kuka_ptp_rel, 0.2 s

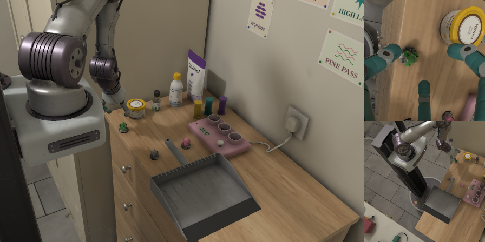R joints -47 67 130 -44 60, 302 258 91, 31 33 -89, 94 -27 23, 55, tips 0 -34 123, 30 17 124, -29 17 123. Torso joints 932. Camera -87 -710 787, 45 68 -58, 85 -52 6

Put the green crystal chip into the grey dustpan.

PTP_REL {A1 0.91, A2 1.23, A3 1.51, A4 -2.90, A5 0.16}
GRIP(56.0)
